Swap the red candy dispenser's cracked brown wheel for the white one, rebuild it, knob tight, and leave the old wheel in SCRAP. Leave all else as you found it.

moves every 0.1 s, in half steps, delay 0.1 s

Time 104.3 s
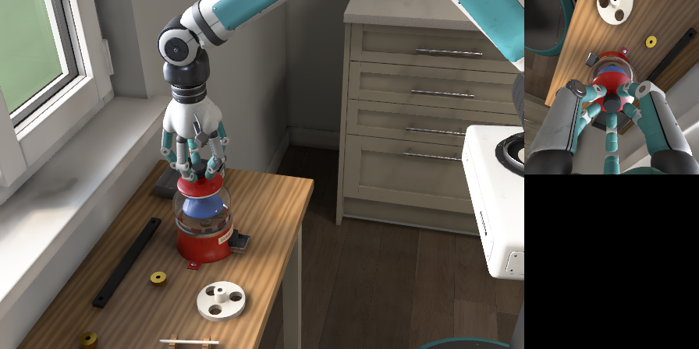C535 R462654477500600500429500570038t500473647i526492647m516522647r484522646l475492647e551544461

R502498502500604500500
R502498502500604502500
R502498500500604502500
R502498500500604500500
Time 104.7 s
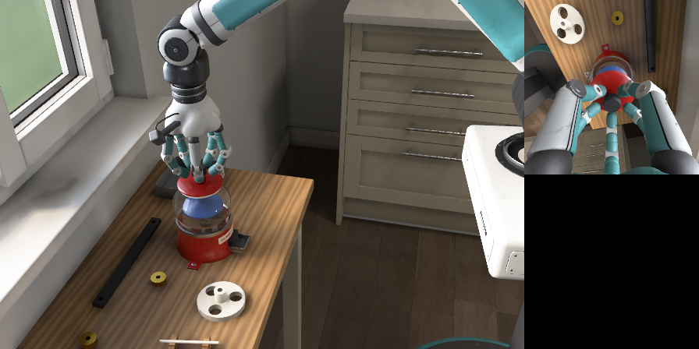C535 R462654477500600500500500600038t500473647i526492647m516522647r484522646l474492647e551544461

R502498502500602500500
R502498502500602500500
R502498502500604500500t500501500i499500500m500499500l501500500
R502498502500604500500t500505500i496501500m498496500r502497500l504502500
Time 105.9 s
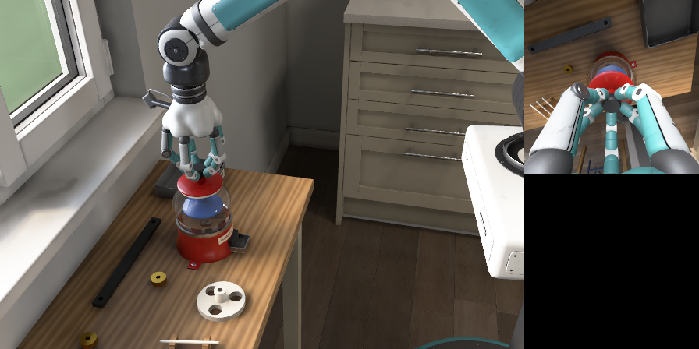C535 R461654477500600500599500511024t500480646i519494646m511517645r488516645l481494646e551544461

R502494502500398500500t500515492i479506487m489482488r512485489l521506487
R502494502500396500500t500518490i475507484m487479485r514482486l525507484
R502494502500396500500t500519489i474508483m486478484r515481485l526508483
R502494500500396500500
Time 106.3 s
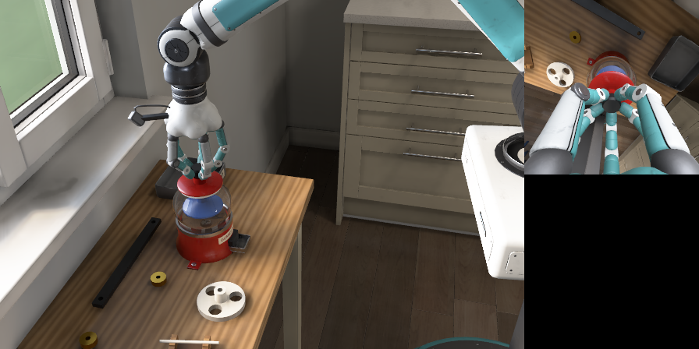C535 R461654477500600500571500570023t500480646i519494645m511516645r488516645l481494646e551544461

R502494502500396500500m487478484
R502494502500396500500r514480485l526507483
R502494502500396500500
R502494502500396500500
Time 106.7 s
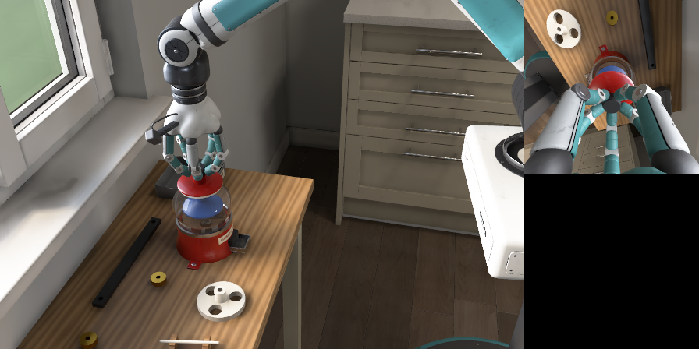C535 R461654477500600500489500599023t500480645i519494645m511516645r489516645l481495645e551544461

R504494499500398500500
R504494499500398500500
R502494502500396500500
R502494502500396500500
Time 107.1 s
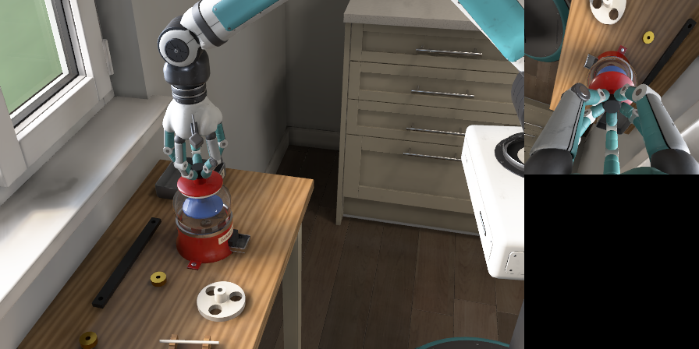C535 R461654477500600500422500562023t500481645i519494645m511517645r489516645l481495645e551544461

R504494499500396500500
R504494499500396500500m487477484l526506483
R504494499500396500500
R504494501500396500500
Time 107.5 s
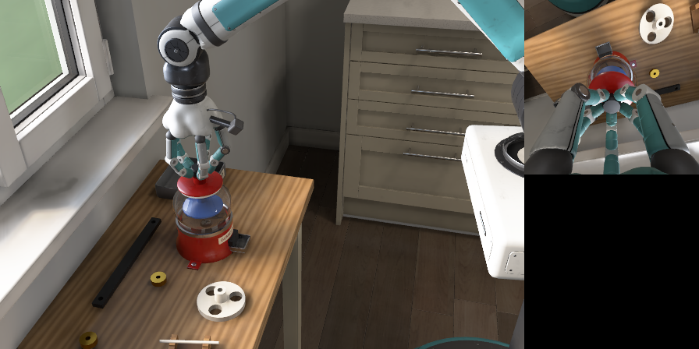C535 R461654477500600500401500487023t500481645i519494645m511517645r489516645l481495645e551544461

R504494501500396500500
R504494499500398500500
R504494499500398500500
R504494501500396500500
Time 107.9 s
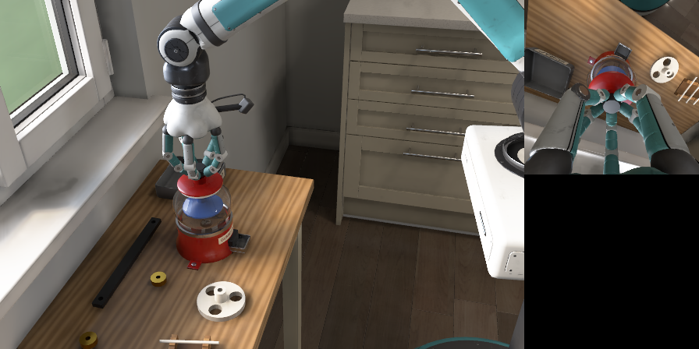C535 R461654477500600500440500420023t500480645i519494645m511516645r488516645l481495645e551544461

R504494501500396500500
R504494501500396500500
R504494501500396500500t500511495i485505492m493486492r508489493l516503492
R504494501500396500500t500501499i498501499m499499499r501499499l502500499
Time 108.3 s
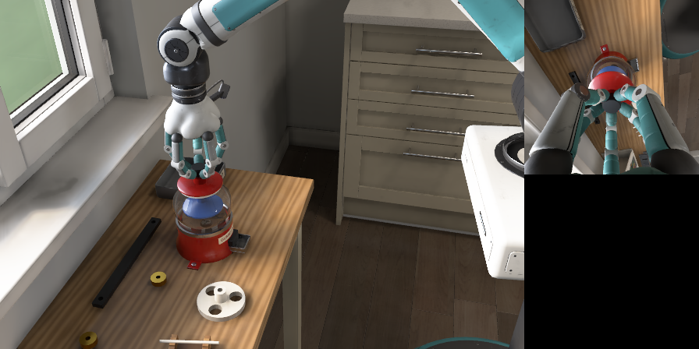C535 R461654477500600500515500401023t500480645i519494645m511516645r488516645l481495645e551544461

R504494501500396500500t500499500i501500500m500501500r500501500l499500500
R502496502498396500500r500501500
R502496502498410500500t500500499i500500499m501500499l500501499
R502496502500450500500t500500499i500500499m501500499r500501499l500500499
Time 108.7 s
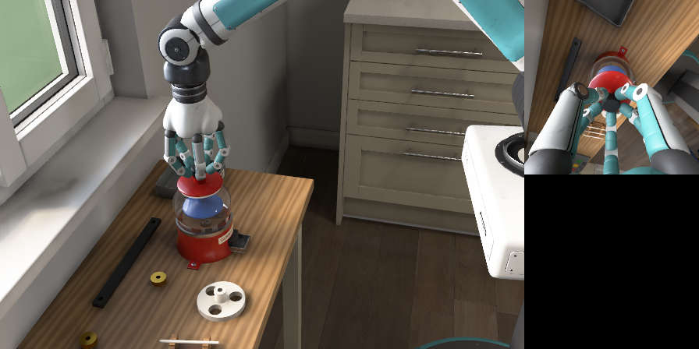C535 R462654477500600500582500442027t500478646i521494646m511518646r487517645l479493646e551544461

Rt500496499i504498499m503503499r498503499l497499499
R502498500500498500500t500491500i509497500m506507501r495508500l492497500
Rr495508501l491497500
Rt500495501i506498501r497505501l494498501
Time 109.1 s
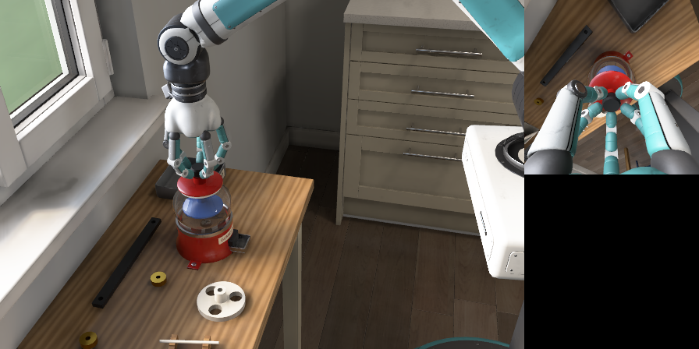C535 R461654477500600500592500462034t500474645i524493645m514521645r485520645l477493645e551544461

R502498502500514500500m502502501r499502501
R502498502500554500500
R502498502500588500500
R502498502500602500500
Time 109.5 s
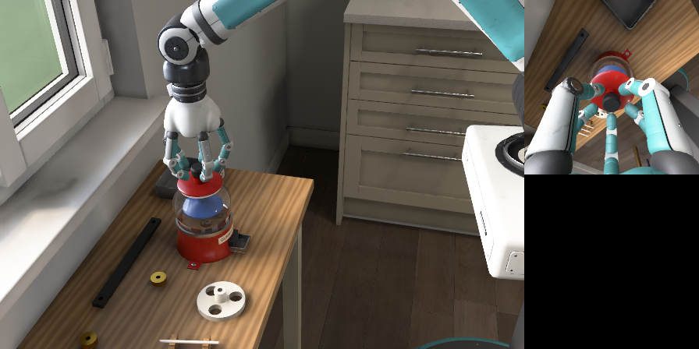C535 R461654477500600500584500445045t500469646i529491646m518525646r482525646l470491646e551544461

R502498502500604500500
R502498502500602500500
R502498500500602500500
R502498500500604500500
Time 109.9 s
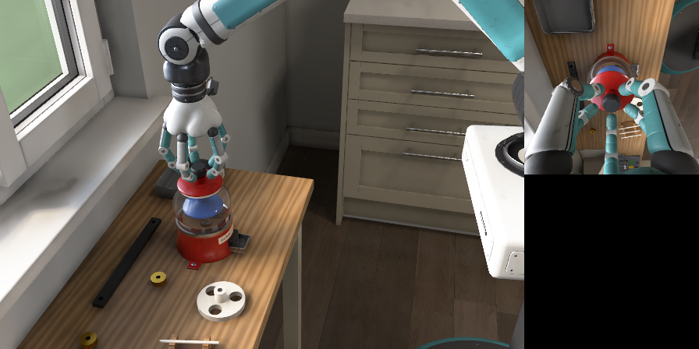C535 R461654477500600500520500402046t500469646i529491646m518525647r482525646l470491646e551544461

R502498502500604500500m500499500
R502498502500604500500t500504500i497501500m498496500r502497500l504501500
R502498502500604500500t500504499i495501499m497495498r503496499l505502498
R502498502500602500500t500501500i499500500m499499500r500499500l501500500
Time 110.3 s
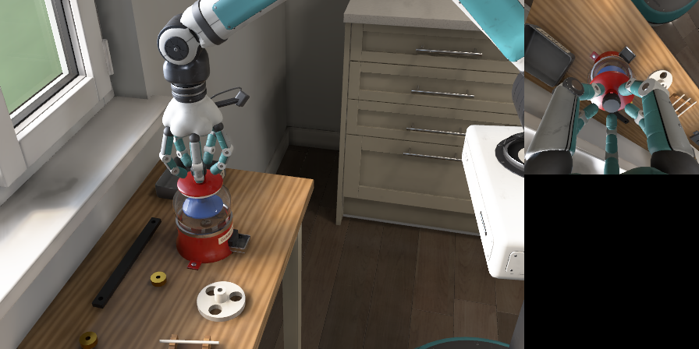C535 R461654477500600500444500417044t500470646i529491646m518525647r482525646l471491646e551544461

R502498502500602500500t500500501i500500501m500499500r499500500l501500500
R502498502500604500500t500508497i490503496m493491496r506491496l510503496
R502498500500604500500t500501500i500500501m500499500r500501500l499500500
R502498500500604500500t500508497i489503496m493491496r507491496l510503496
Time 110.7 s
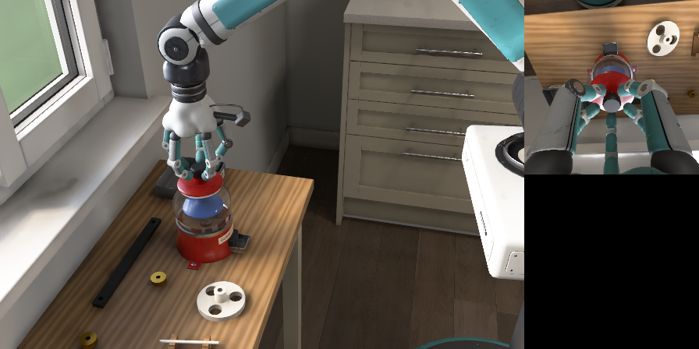C535 R462654477500600500402500482037t500473646i526492646m515521646r484522646l475492646e551544461

R502498502500604500500t500496501i504499502m503504502r498503502l496499502
R502498502500602502500t500497501l497499502
R504498501500602502500m503506503r497504503l495498503
R504498501498604500500t500498501m502503501
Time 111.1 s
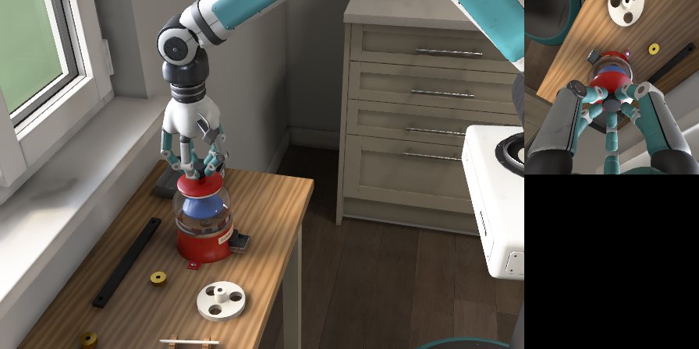C535 R461654477500600500413500550030t500476645i522493645m514518645r487519645l478493645e551544460

R502498502498604500500
R500498502500604500500
R502498502500604500500
R502498500500602500500
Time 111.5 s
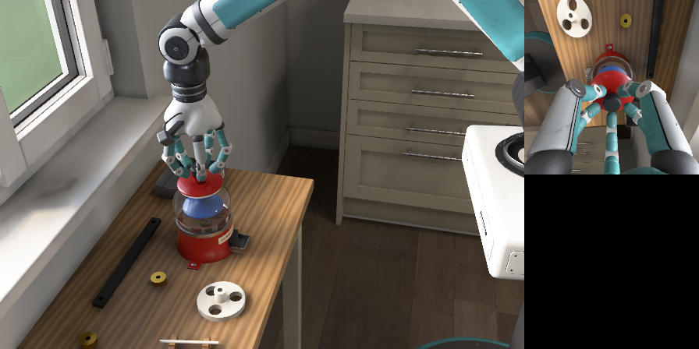C535 R462654477500600500485500599038t500473646i526492646m516522647r484522647l474492647e551544461

R502498502500602500500
R502498502500604500500
R502498502500604500500
R502498500500602500500t500501500i499500500m499499500r501498500l502501500
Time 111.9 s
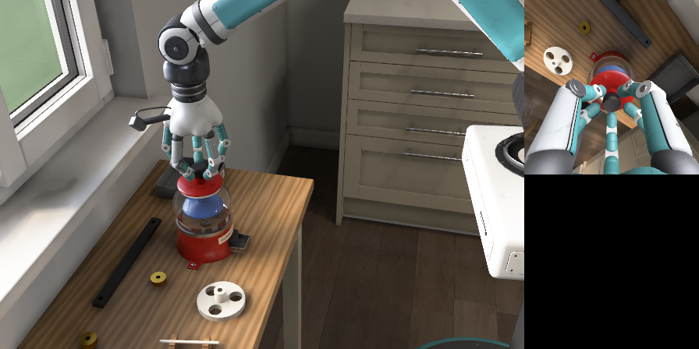C535 R462654477500600500560500580039t500473646i526492646m516522647r484522647l474492647e551544461

R502498500500604500500t500504500i496501500m497496500r503495500l505502500
R502498502500602500500
R502498502500568500500t500504500i496501500m497496500r504495499l506502499
Rt500504500i496501500m497496500
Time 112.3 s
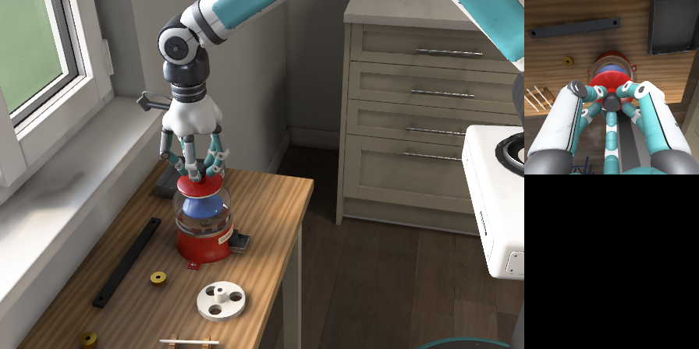C535 R462654477500600500599500514032t500476646i523493646m515520647r486519647l477493647e551544461

Rt500503499i495502498m496495498r504495497l506502497
Rt500510495i486505493m491488492r509487492l515505492
R502498502500464500500t500514492i480506488m488483487r513482487l521506487
R502498502500422502500i481506489m489484489r512483488l520506489
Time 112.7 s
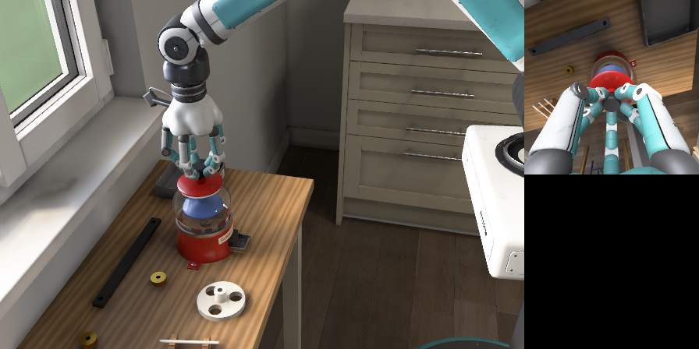C535 R462654477500600500600500503025t500478646i520493646m512517646r488516646l481494646e551544461

R502496502500402502500m489484489l520506488
R502496502500396500500t500515492i479506487m487482487r514481486l522507486
R502496500500396500500t500517490i476507484m485480484r516479483l525508483
R502496500500396500500t500518489i475507483m485479483r517478482l526509482
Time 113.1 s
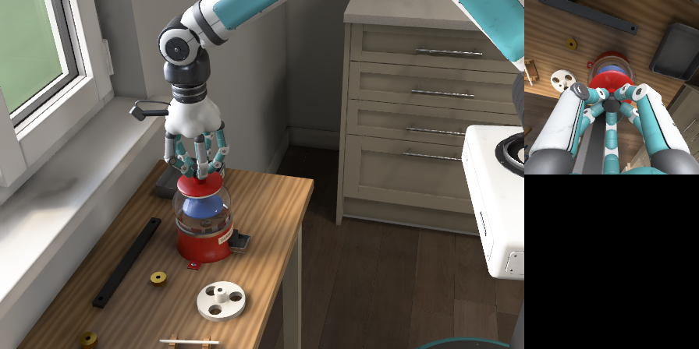C535 R462654477500600500575500566023t500479645i519494645m512516645r488515646l482494646e551544461

R502494500500396500500
R502494500500396500500
R502494502500396500500
R502494502500396500500
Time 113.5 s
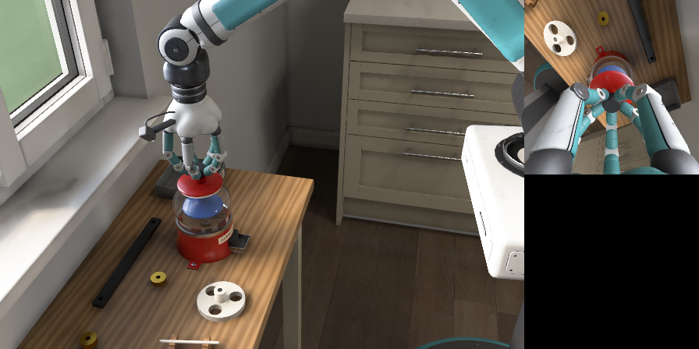C535 R462654477500600500505500600023t500480645i519494645m512516645r489515646l482495645e551544461

R502494500498398500500
R504494499498398500500
R504494499500396500500
R504494499500396500500
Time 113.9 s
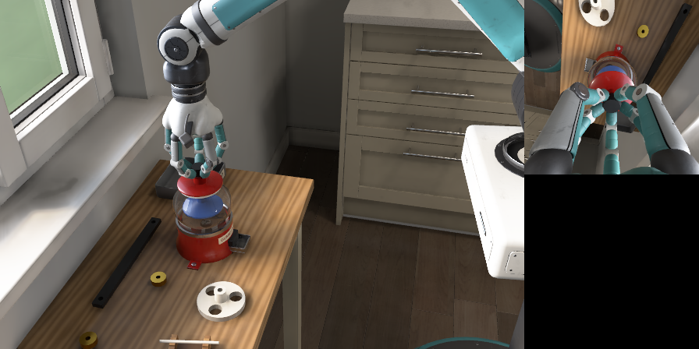C535 R461654477500600500433500574023t500480645i519494645m512516645r489515646l482495645e551544461

R504494499500396500500t500517490m483480484l526507483
R504494499500396500500
R504494499500396500500
R504494499500396500500
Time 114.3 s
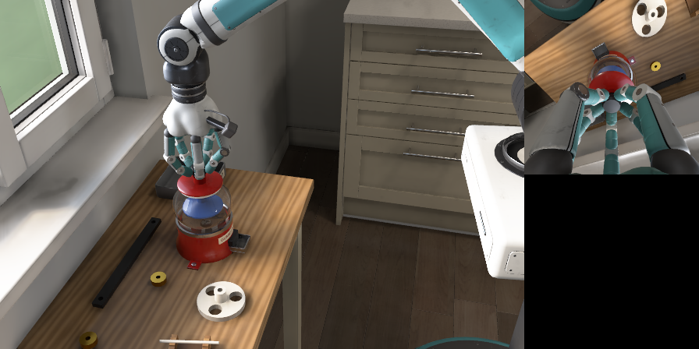C535 R461654477500600500400500503023t500480645i519494645m512516645r489515646l482494645e551544461

R504494501500398500500
R504494501500398500500
R504494501500396500500
R504494501500396500500
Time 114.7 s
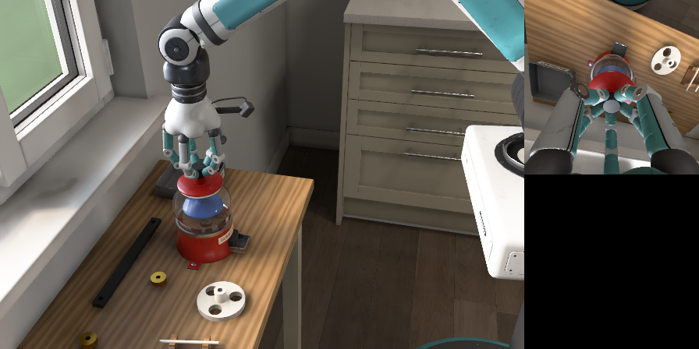C535 R461654477500600500428500431023t500480645i519495645m511516645r488515646l482494645e551544461

R504494501500396500500
R504494501500396500500i475505484m486479484r519479482l525510483
R504494501500396500500i476505485m487479485r518480483l524511484
R504494501500396500500t500508496i488502494m493490494r510490493l512505493
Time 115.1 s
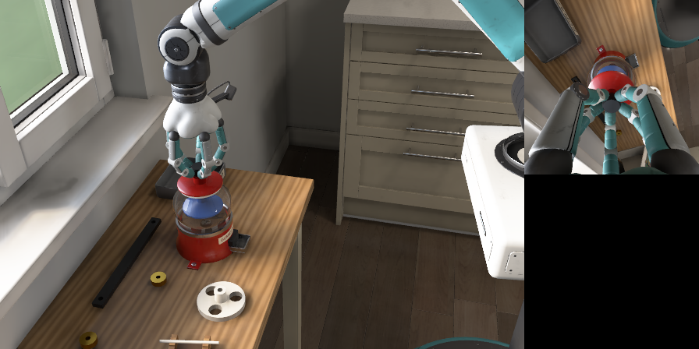C535 R461654477499600500499500400023t500480645i519495645m510517645r487514646l482493645e551544461

R504494501500398500500t500500499i500501500m499500500r500499500l500499500
R504494501500398500500t500499500i501500500m500501500r499500500
R502496502500396500500l500500499
R502498502500416500500t500500499i500500499m501500499r500501499l500501499
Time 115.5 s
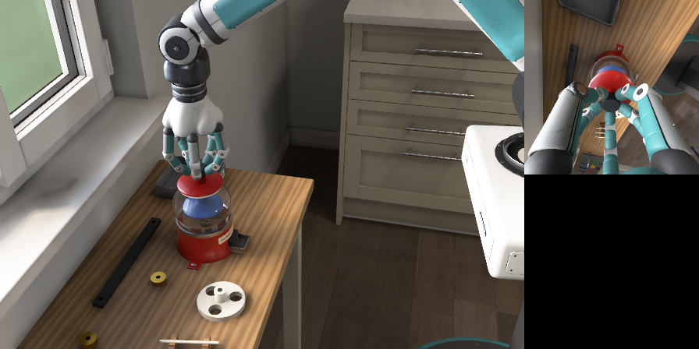C535 R462654477500600500571500429026t500478645i521495646m511518646r486515646l480492646e551544461

R502498502500458500500t500499499i501499499m501501499r500501499l499501499
Rt500495500i505498500m504505500r498505500l495499500
Rt500491501i508496500m506507500r496510500l490498500
Rt500493501i507496501m506506501
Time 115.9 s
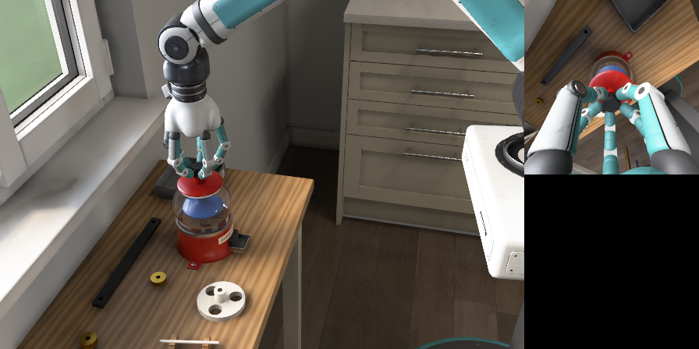C535 R462654477500600500592500462030t500476645i523494645m512519645r485517646l479492646e551544461

R502498502500516500500t500496501r498506501l494499501
R502498502500558500500l498500501
R502498502500590500500
R502498500500602500500
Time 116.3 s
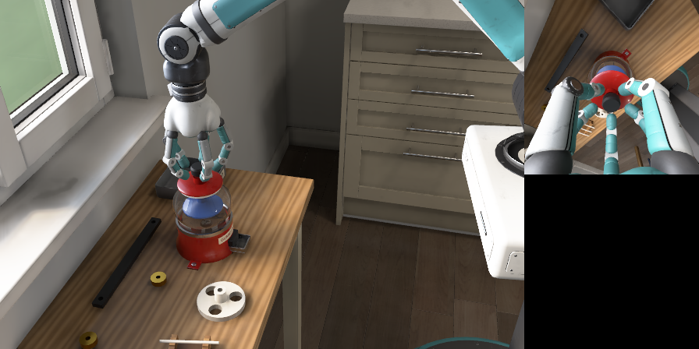C535 R462653477500600500583500444046t500469646i529491646m518525646r482525647l470490646e551544461

R502498500500604500500
R502498502500604500500
R502498502500602500500
R502498502500602500500
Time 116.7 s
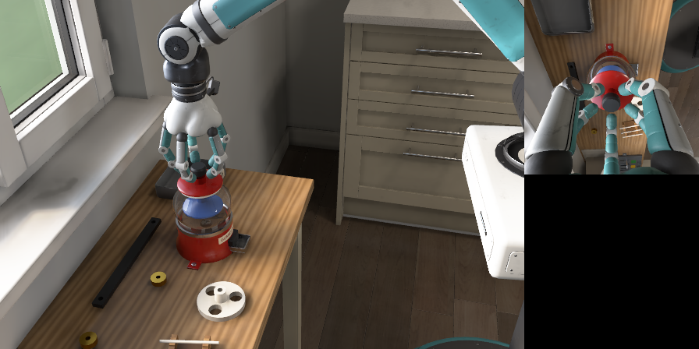C535 R462653477500600500518500402046t500469646i529491646m518525646r482525647l470490647e551544461

R502498502500604500500r501498500l501501500
R502498502500604500500t500504501i497501501m498497501r502497500l504501500
R502498500500604500500t500504498i494502498m497495498r504494497l507502497
R502498500500604500500t500501500i499500500m500499500r501498500l502501500
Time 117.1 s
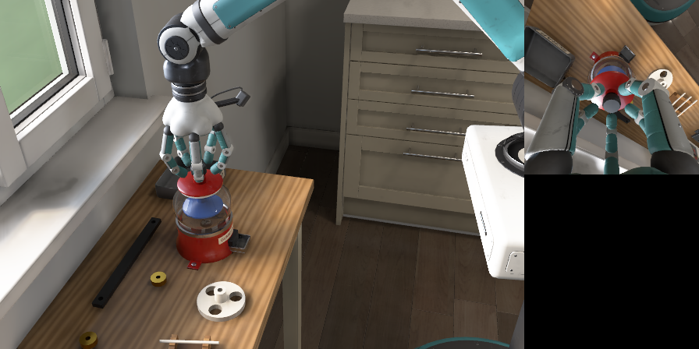C535 R462653477500600500442500418044t500470647i529491646m518525646r483524647l471491647e551544461

R502498502500602500500t500502499i498500499m499498499r501498499l501501499
R502498502500602500500t500498501i502499501m501502501r499502501l497499501
R502498502500604500500t500500501r500500501l499500500
R502498502500604500500t500507497i490504496m493491496r507490495l511503496
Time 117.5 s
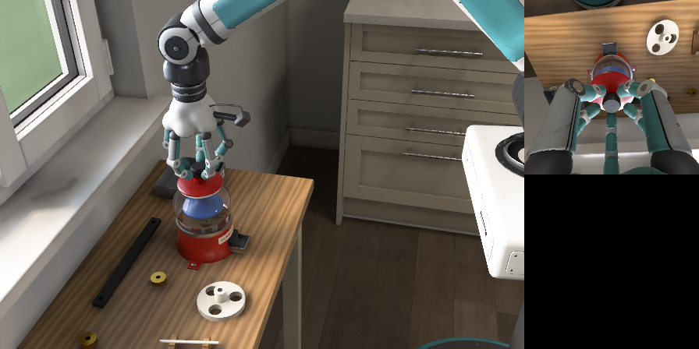C535 R462653477500600500401500484038t500472646i526491646m516522646r484521646l474492646e551544461

R502498502498604500500t500516493i479507489m487482489r514481488l522507489
R502498502498604500500t500500501i501500500m501500500r500501500l499499501
R504498499500602500500i506498504m504505504r496505503
R504498499500602500500t500493503i508498504m504507504r494506503l492497504
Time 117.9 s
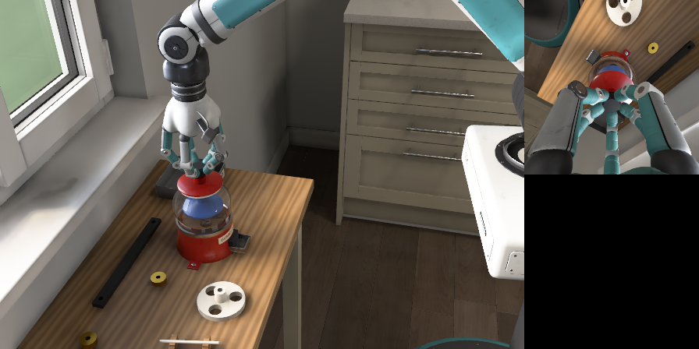C535 R461653477500600500420500560025t500479644i520493643m513516643r489517644l481494643e551544461

R502498502500604500500i504499502r496504502l495499502
R502498502500604500500t500499500i501500500m500501500r499501500l499500501
R502498502500604500500
R502498502500604500500t500501500l501500500
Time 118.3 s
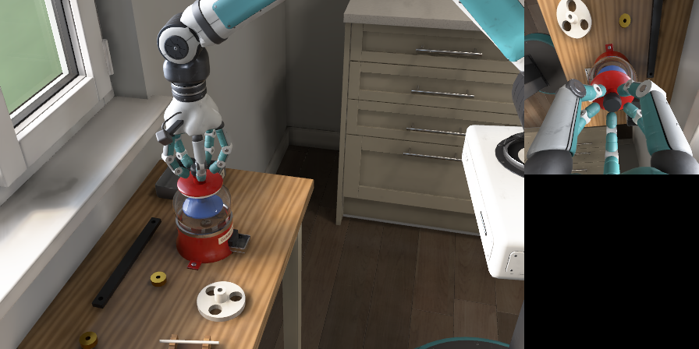C535 R462653477500600500487500599040t500472647i527491647m516523647r484522647l473491647e551544461

R502498502500602500500
R502498500500602500500
R502498500500604500500
R502498502500604500500t500502500i499500500m499498500r501499500l502501500
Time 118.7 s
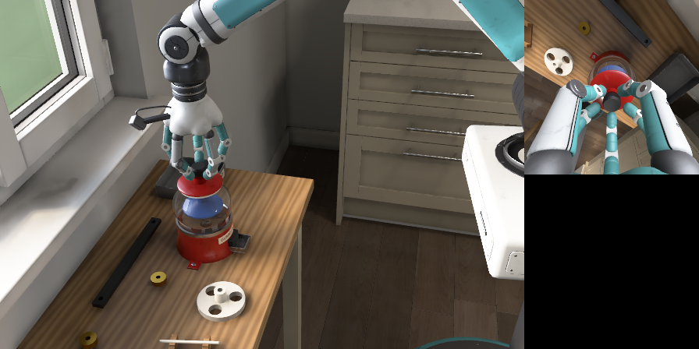C535 R462653477500600500561500579038t500473647i526492646m516522647r484522646l474491647e551544461

R502498502500604500500t500505500i496501500m497496500r503496500l505502500
R502498502502598500500t500505500m497496500l505502500
R502498502502562500500t500505500i496502500m497496500r503496500l506502500
R502498500500522500500t500504500i495502500m497496500r503496500
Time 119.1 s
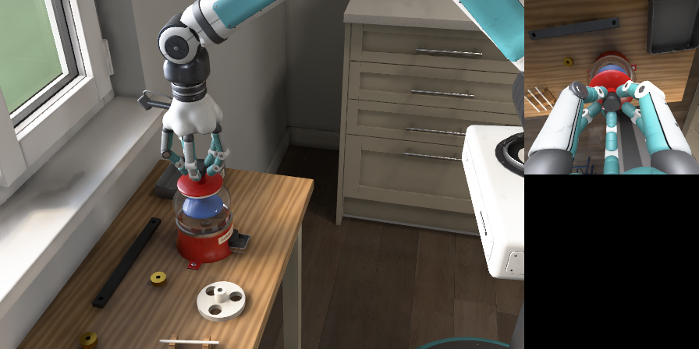C535 R462653477500600500599500513032t500477647i524492647m514520647r486520647l477493647e551544461

Rt500503499i497501499m498497499r502497499l504501498
R502498502500496500500t500508496i490503495m494491495r506492495l511503494
R502498502500460500500t500512493i485505491m490487490r509488491l516505490
R502498502500418500500i487504493m491488492r508489493l515504492
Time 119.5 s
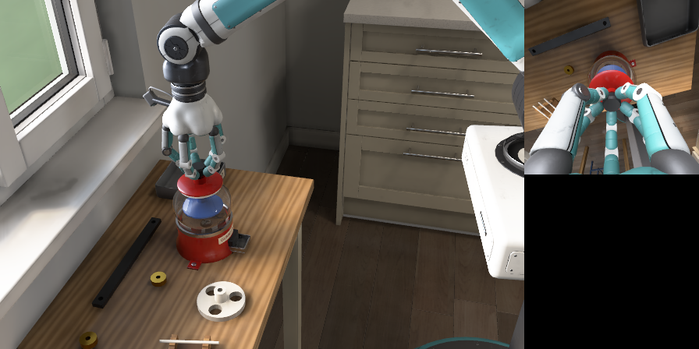C535 R462653477500600500600500504026t500479647i521493646m512517647r488516646l480494647e551544461

R502496502500400502500i486504492m491487491r508489492l515505491
R502496502498398500500t500516491i480506488m489482487r512484488l521506487
R502496502500396500500t500520488i475507483m486477482r515480483l526508482
R502494502500396500500r515480484
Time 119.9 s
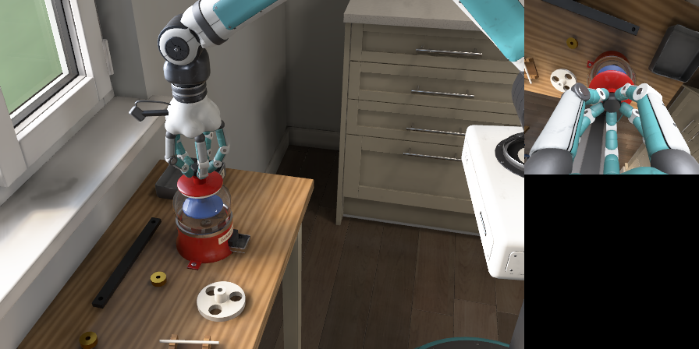C535 R462654477500600500574500567023t500480646i520494645m511517646r489515645l481494646e551544461

R502494502500396500500
R502494502500396500500l526507483
R502494500500396500500
R502494500500396500500
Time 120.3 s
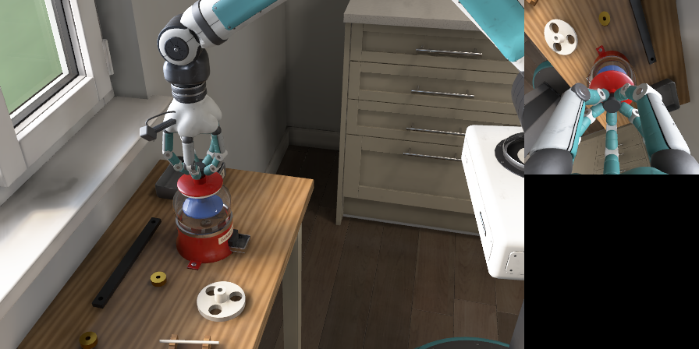C535 R462654477500600500503500600023t500480646i519494645m511516645r489515645l482495645e551544461

R502494500500398500500
R502494500500398500500
R502494500500396500500
R504494499498396500500
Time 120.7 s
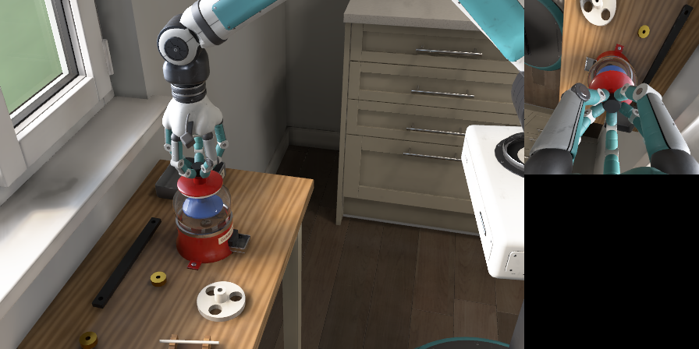C535 R461654477500600500439500579023t500480646i519494645m511516645r489515645l482495645e551544461

R504494499498396500500
R504494499500396500500
R504494499500396500500i476508484m487477483l526506483
R504494499500396500500
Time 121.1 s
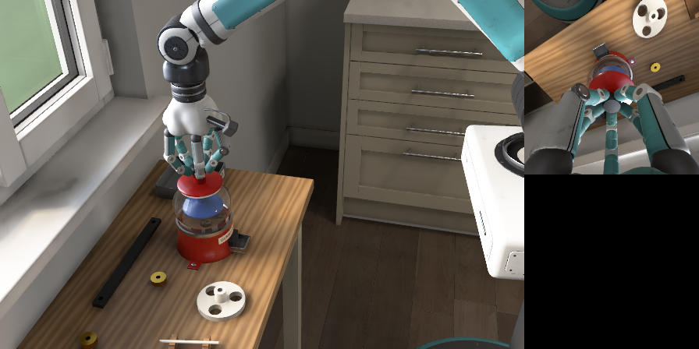C535 R461654477500600500400500501023t500480646i519494645m511516645r489515645l482495645e551544461

R504494499500396500500
R504494499500396500500
R504494499500398500500
R504494501498398500500
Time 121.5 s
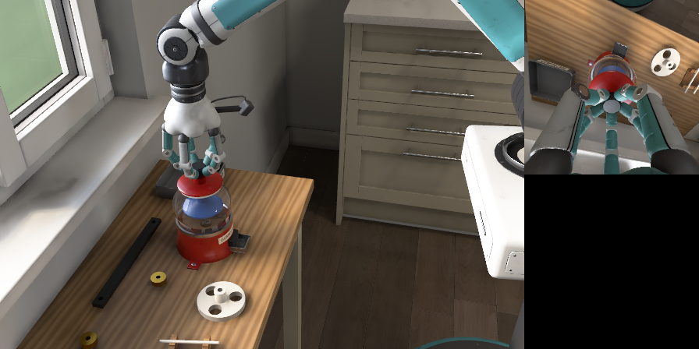C535 R461654477500600500430500429023t500480646i519494645m511516645r489515645l482495645e551544461

R504492501498396500500
R504492501500396500500
R504492501500396500500
R504490501500396500500
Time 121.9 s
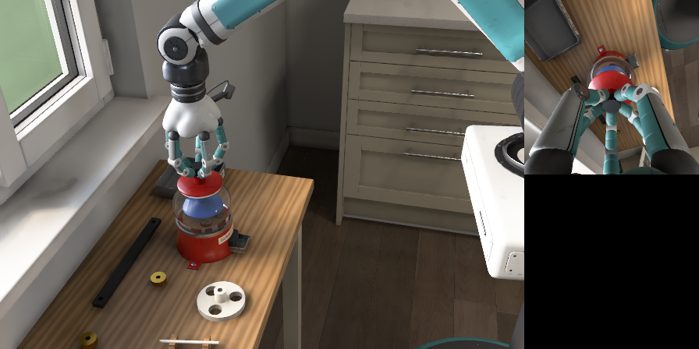C535 R461654477500600500501500400023t500480646i519494645m511516645r489515645l482495645e551544461

R504492501500396500500
R502496502500398500500m488476483r514481485l526505483
R502496502500398500500
R502496502500420500500
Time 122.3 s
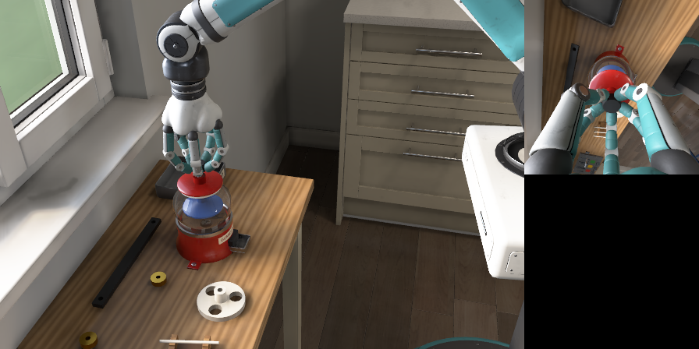C535 R461652477500600500572500431022t500480646i519494645m511516645r489515645l482495645e551543460

R502498502498462500500
hold
R502498502500500500500
hold
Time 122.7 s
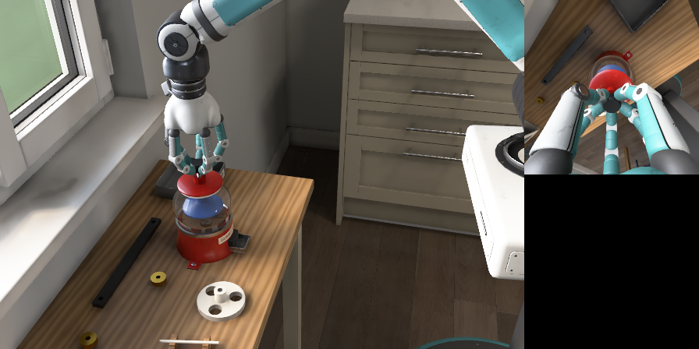C535 R462652477500600500592500462022t500480646i519494645m511516645r489515645l482495645e551544461

hold
R502490502500508500500
R504482499500516500500
R511478494500526502500
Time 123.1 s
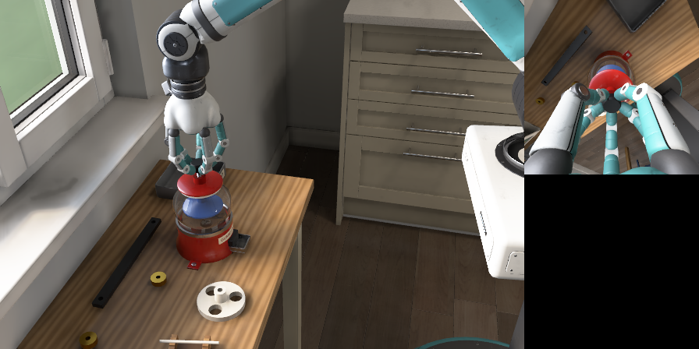C535 R462652477500600500591500459022t500480646i519494645m511516645r489515645l482495645e552543461

R521482484500532500500
R537490471500534500500
R550496460500536500500
R557500455500536500500t500520488r513481486l526504484
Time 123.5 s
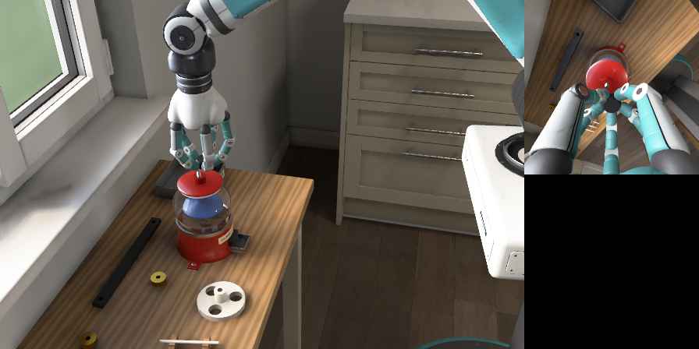C535 R466648473500600500580500440022t500480646i519494645m511516645r489515645l482495645e556539458

R556508453500536500500
R555520455500536500500
R552532460498534498500
R543546468498534498500
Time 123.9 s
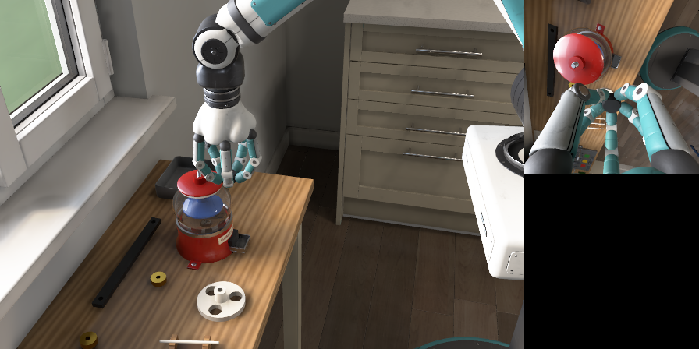C535 R478651462499600501560501420022t500480646i519494645m511516645r489515645l482494645e565534454

R534558473500536500500
R527568479500536500500
R521570484500534500500
R517570491500534500500
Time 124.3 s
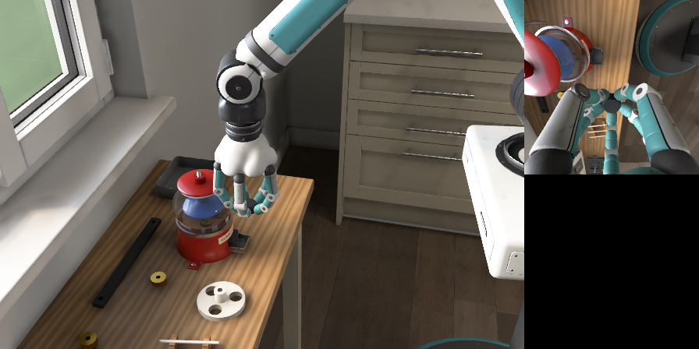C535 R486664456500600500536500407022t500480646i519494645m511516645r489515645l482494645e563534452

R511572494498536500500
R509574496498536500500
R508572497500534500500
R506564499500534502500
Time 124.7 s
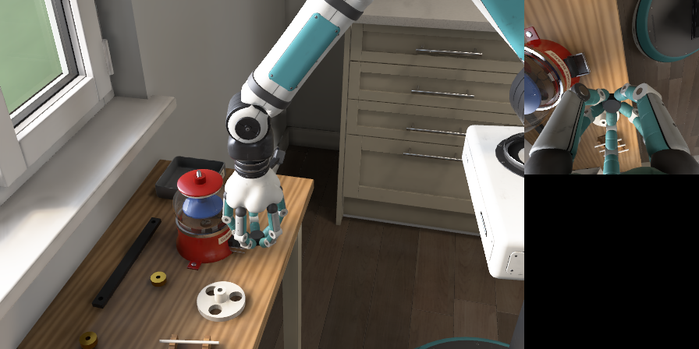C535 R488680454500600500509500400022t500480646i519494645m511516645r489515645l482494645e554540452

R504556499500536502500
R502544502500536500500
R502530502500534500500t500516491i481507489m490482488r510486490l520503488
R502518502500528502500t500506497i493502497m497493497r503495497l507501497
